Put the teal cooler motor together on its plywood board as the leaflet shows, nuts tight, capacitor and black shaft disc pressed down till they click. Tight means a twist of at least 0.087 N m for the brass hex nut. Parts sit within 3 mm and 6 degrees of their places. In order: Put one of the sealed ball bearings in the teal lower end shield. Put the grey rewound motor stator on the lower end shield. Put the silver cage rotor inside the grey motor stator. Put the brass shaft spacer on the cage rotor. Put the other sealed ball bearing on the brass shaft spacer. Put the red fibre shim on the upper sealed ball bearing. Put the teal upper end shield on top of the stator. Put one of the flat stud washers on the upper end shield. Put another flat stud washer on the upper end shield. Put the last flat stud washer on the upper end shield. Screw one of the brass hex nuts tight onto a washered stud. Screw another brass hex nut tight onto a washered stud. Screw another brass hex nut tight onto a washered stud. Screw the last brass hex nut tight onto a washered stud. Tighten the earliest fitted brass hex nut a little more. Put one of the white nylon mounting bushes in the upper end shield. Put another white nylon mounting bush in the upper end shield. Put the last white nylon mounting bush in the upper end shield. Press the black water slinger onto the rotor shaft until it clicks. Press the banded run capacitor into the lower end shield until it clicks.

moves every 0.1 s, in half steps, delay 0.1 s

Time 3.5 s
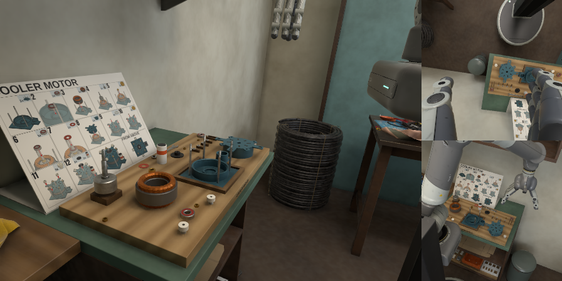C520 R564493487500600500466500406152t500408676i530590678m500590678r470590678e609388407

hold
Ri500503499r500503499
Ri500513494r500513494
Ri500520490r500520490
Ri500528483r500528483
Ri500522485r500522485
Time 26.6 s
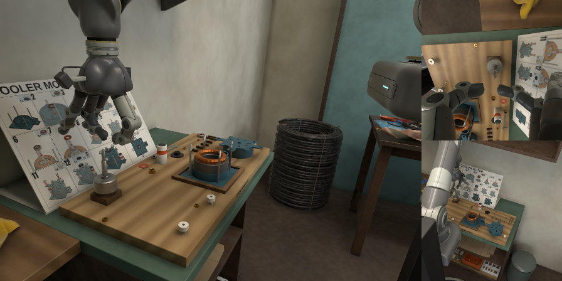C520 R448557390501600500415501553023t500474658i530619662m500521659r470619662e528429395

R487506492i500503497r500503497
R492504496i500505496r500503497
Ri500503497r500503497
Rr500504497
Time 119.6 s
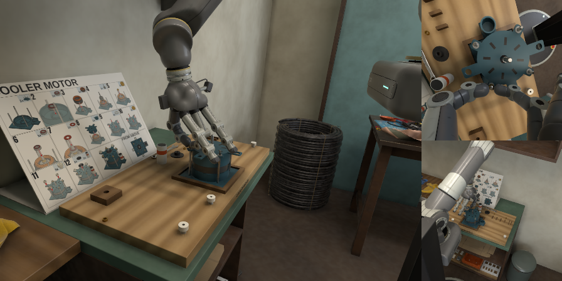C520 R492569420518598506570491430008t500483658i530624657m500514660r470624657e545429431

R500500500500500500500
hold
hold
hold
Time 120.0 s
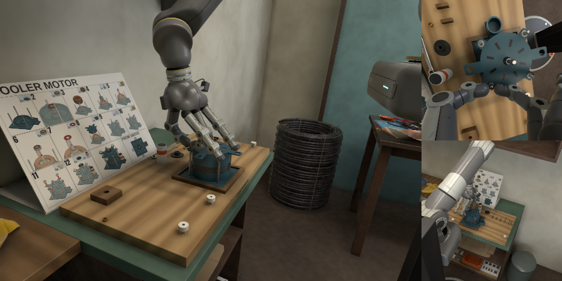C520 R492569420518598506574491433008t500483658i530624657m500514660r470624657e545429431

R499500498t500502500m500497500
R500500497500502500500t500505500m500495500
R500500497503512500500m500495500
R500500500506528501500t500501500m500495500
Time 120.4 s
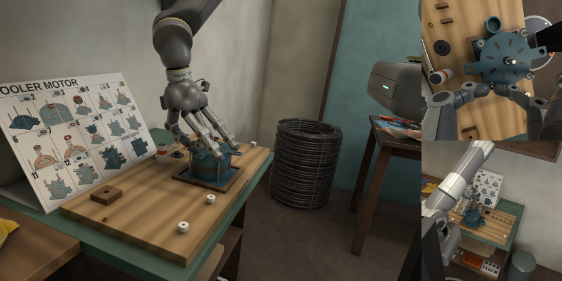C520 R492569420518598506573491433004t500485658i530624657m500512660r470624657e545429431

R502502499510558503500t500501499m500497498e484480460
R500502500516588506500t500503498i500495504m500495497r500495504e477472440
R499500498519602506500i500494505m500496497r500493506
R499500498520602508500t500504497i500492506m500495497r500493506
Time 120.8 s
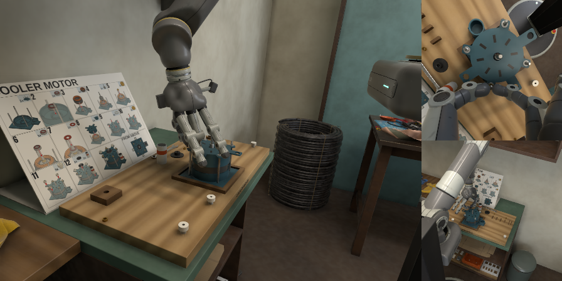C520 R492569419519598506539499408003t500485658i530623658m500511660r470624658e542426423

R500500500520602508500t500505497i500492506m500494497r500493505
R500500500519602506500i500492505m500493497r500493505
R500500500519604506500t500506497i500494505r500493505
R501500502519606506500t500507496i500494504m500492496r500493505
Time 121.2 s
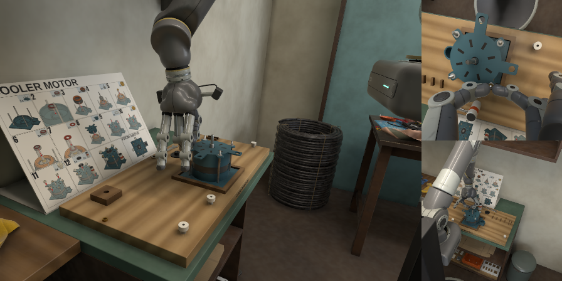C520 R491569419518598506461513409003t500485658i530614665m500510660r470614665e539423416

R500500500520608508500i500494504m500491496r500493504
R500502500520608508500m500490495r500494504
R502502499520608508500t500508495i500494503r500494503
R502502499522610507500i500494503m500489494r500495503
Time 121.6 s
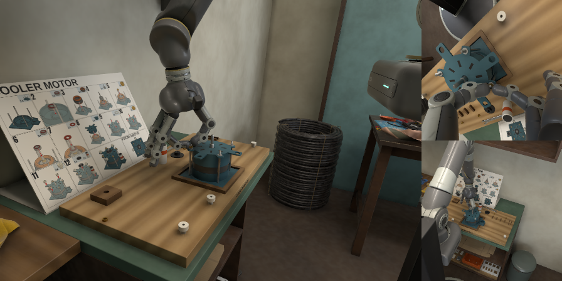C520 R491569420518598506407519470003t500485658i530607670m500511660r470606670e537422407

R502502499522612507500i500494503m500488494r500495503
R502502499520612508500t500509495i500495503m500487493r500495503
R502502499520612508500i500495503r500495502
R502502499522614507500
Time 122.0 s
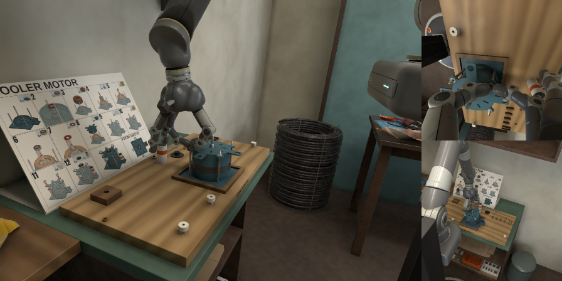C520 R491569420518598506416512553003t500485658i530600673m500511660r470600674e534421398

R502502499522612507500i500496502m500486492r500497501
R502502499522612507500
R502502499522612507500
R502502499522612507500
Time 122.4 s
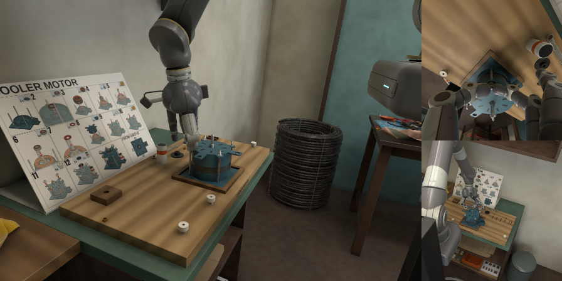C520 R491569420518598506487496599002t500486658i530596676m500511661r470596675e531422387

R502502499522614507500
R502502499522614507500
R502502499522612507500
R502502499522612507500e490522451
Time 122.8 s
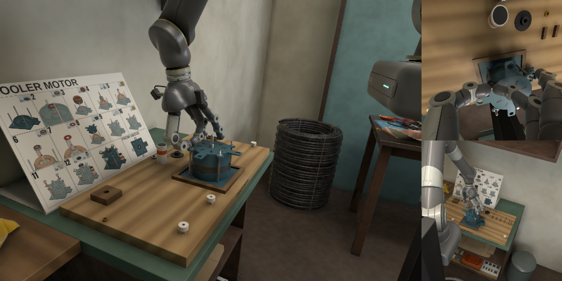C520 R492569420518598506568483571002t500486658i530595676m500512661r470596676e528426375

R502502499519598506500
R502502499511554505500
R502502499503514500500
hold
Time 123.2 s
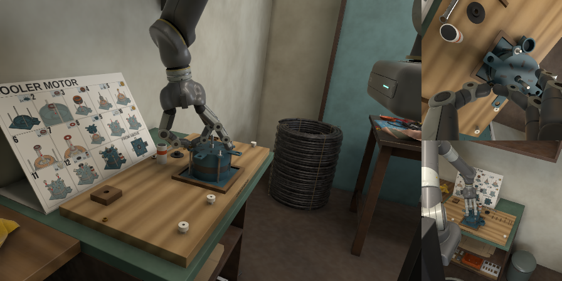C520 R492569420518598506598482511002t500486658i530595676m500512661r470596676e527429367

hold
Rt500505497m500490494
R502502499499492498500t500501500m500497499
R502502499496472498500t500499500m500501500
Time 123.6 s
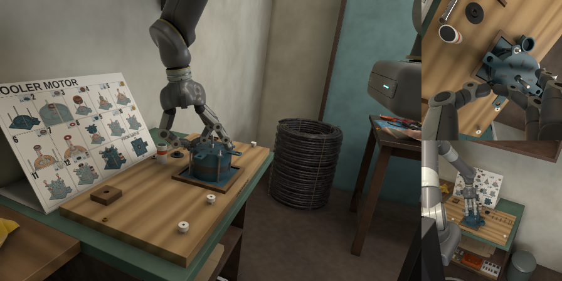C520 R492569420518598506598481511002t500486658i530595676m500512661r470596676e527429367

R502504499490450497500t500497500m500503500
R500504500487424495500m500503500
R498500501483402493500
R498498501480394492500
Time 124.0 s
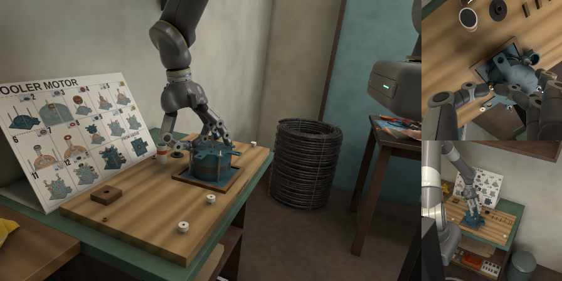C520 R492569420518598507582481554008t500483658i530595676m500514661r470596676e528427371

R500498503478394493500
R498500501478394493500i500511494r500511494
R500500500481394494500i500519490m500500499r500517491
R500500500481394494500i500523486r500517490
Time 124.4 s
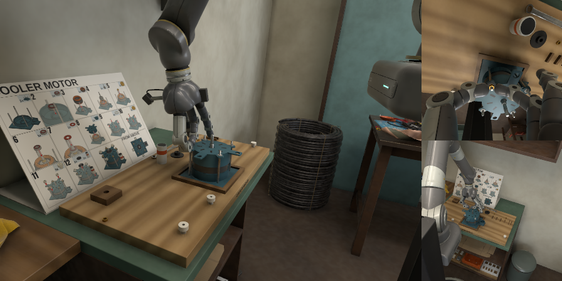C520 R491569420518598506514491599008t500483658i530601674m500515661r470601673e530424383

R500500500480394492500r500515490
R498500501480394492500t500501500i500510492r500513490
R499500498480394492500r500510492
R499500498480394492500i500505496
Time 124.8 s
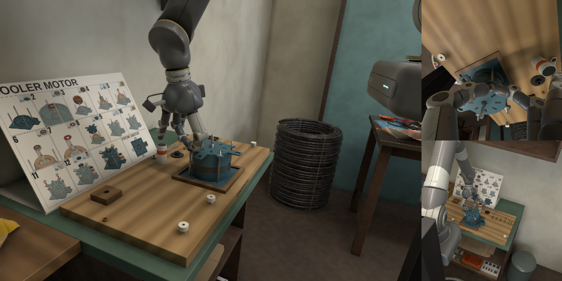C520 R491569420518598507437506577008t500483658i530621661m500515660r470620661e532422392

R500500500480394492500
R501500502478394493500
R502500499478394493500r500501499
R500498500480394492500
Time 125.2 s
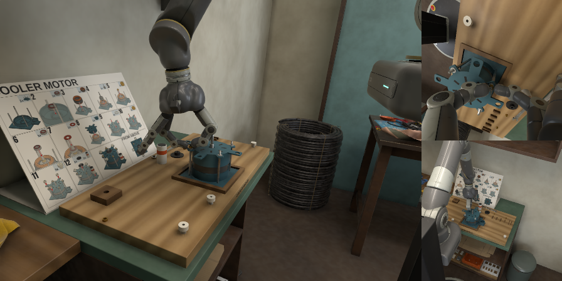C520 R491569420518598506402518504008t500484658i530624658m500515660r470624658e535421402

R500500500480394492500
R500500500480394492500
R502500499481396494500
R502502499481396494500
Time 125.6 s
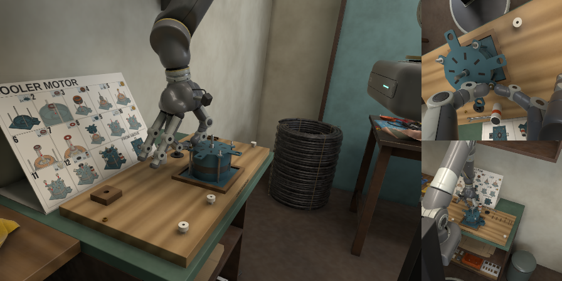C520 R491569420518598506432517429008t500484658i530624657m500515660r470625657e538422411

R502502499480394492500
R500500500480396492500
R500500500481398494500
R502500499481400494500
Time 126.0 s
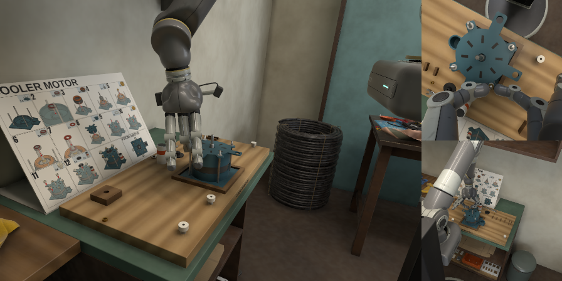C520 R491569419518598506506505400008t500484658i530624657m500515660r470625657e540424419

R500500500481402494500
R500500500488434497500
R500500500496474498500
R500500500
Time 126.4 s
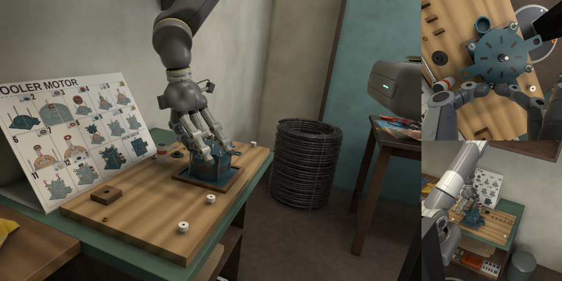C520 R492569419518598506561494421008t500484658i530624657m500515660r470625657e543426424

hold
hold
hold
Rt500505500m500495500
R500498500501502502500
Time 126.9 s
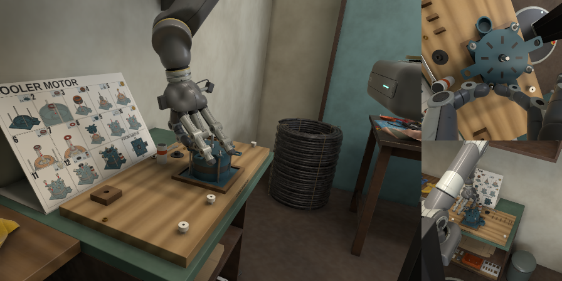C520 R492569420519598506561494421008t500484658i530624657m500515660r470625657e542426424

R501498502501512502500m500495500
R502500499504528502500t500501499m500497498
R502502499511560505500t500504496i500497503m500493495r500495504e489490471
R500502500516588506500t500503497i500494505m500495496r500493506
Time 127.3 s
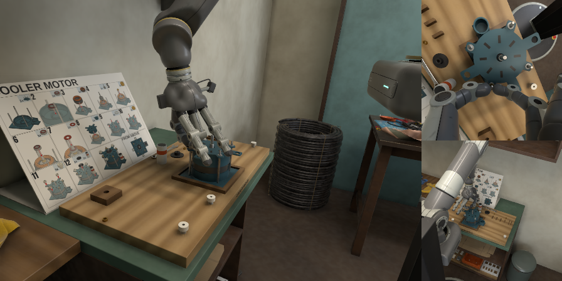C520 R492569420518598506552496415003t500486659i530624657m500512661r470625657e542426424

R500500500519602506500m500495497
R500500500519606506500i500495504r500494505
R500500500519608506500t500505497i500494505m500494497r500492506
R500500500520608508500i500493505m500493497r500492506
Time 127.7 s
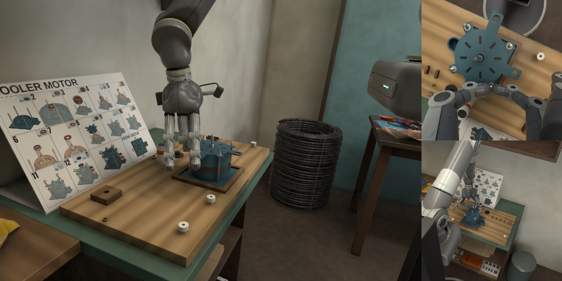C520 R491569420518598506481509402003t500485658i530618662m500511660r470618663e540423415

R500500500522610507500t500506497i500495504r500493505
R500500500522612507500t500506496m500491496r500494504
R500502500520612508500t500507496i500497502
R500502500520612508500i500499501m500490495r500496502
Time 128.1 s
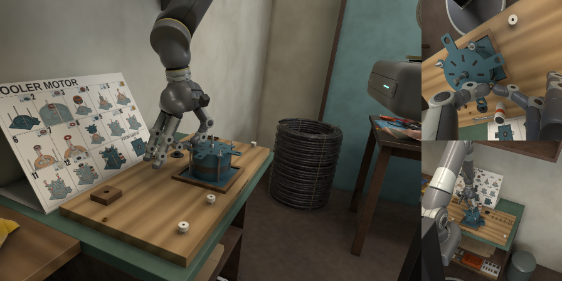C520 R491569420518598506414519453003t500485658i530613667m500512660r470609669e537422406

R501502502520612508500i500499501m500489494r500496502
R501502502522612507500t500508495i500497502m500488493r500495503
R500502500522612507500i500498501m500487493r500494503
R500502500520614508500i500498501r500494503
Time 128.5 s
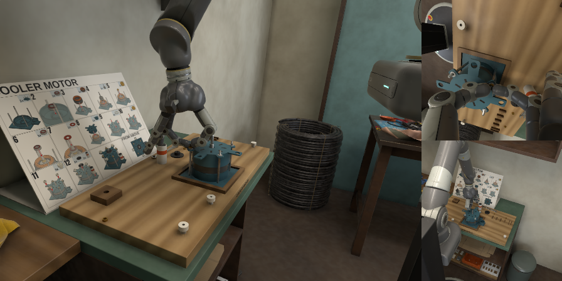C520 R491569420518598506409514538003t500486658i530611668m500512660r470604672e534421397

R501502502520612508500
R501502502522612507500t500508495i500503498r500495502
R500502500522612507500
R503502500520612508500
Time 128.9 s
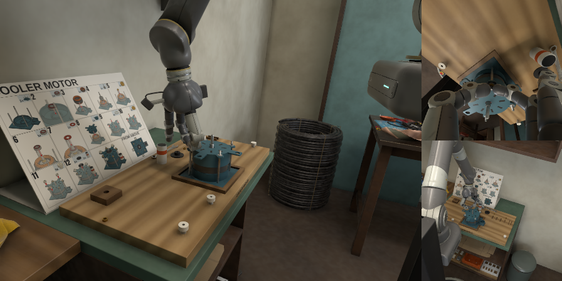C520 R491569420518598506471499596003t500486658i530604673m500512660r470598675e531422386

R503502500520612508500
R503502500521614505500
R503502500521614505500
R503502500522612507500
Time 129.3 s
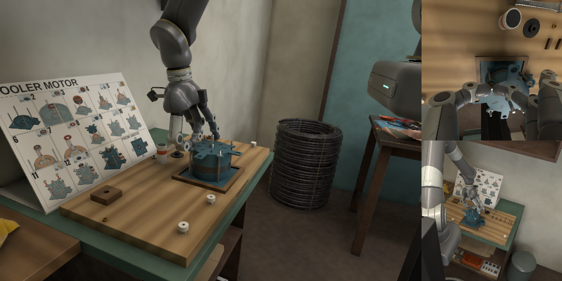C520 R492569420518598505555485582003t500486657i530605672m500512661r470595676e528426375

R503502500522612507500
R502502499522612507500
R502502499515582504500
R502502499508536501500
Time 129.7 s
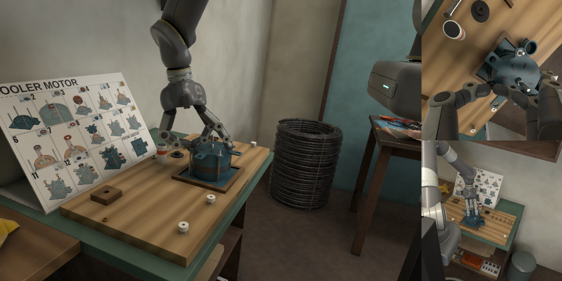C520 R492569420517598506598482508003t500486657i530605672m500512661r470595676e526432363

hold
hold
R503502500499496498500t500506497i500502499m500490494
R503502500497492500500t500502499i500501500m500497498
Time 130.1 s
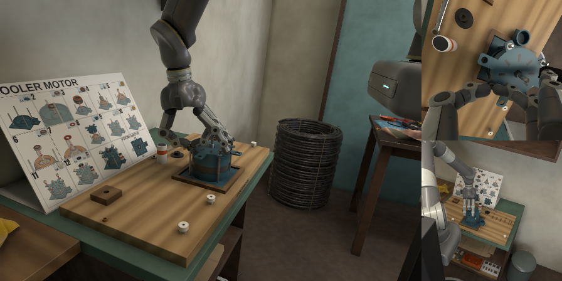C520 R492569420518598507598483492003t500486657i530605672m500512661r470595676e525434360

R503502500496474498500t500499500m500501500
R503502500492452496500t500497500m500502500
R500502500485424493500m500502500
R498500501481402494500
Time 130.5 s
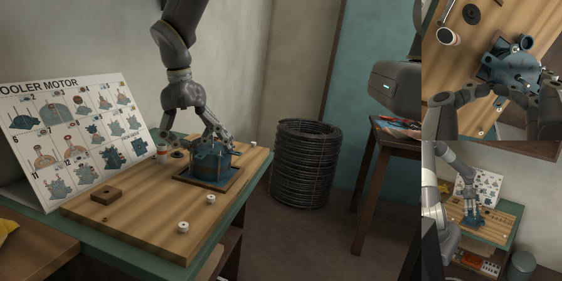C520 R492569420518598507598481511005t500484658i530605672m500513661r470595676e526432362

R500500503481392494500t500501500i500502499m500502500r500502499
R501500502481392494500t500501500
R500498500480392492500i500509494m500501500r500513493
R498498501480394492500
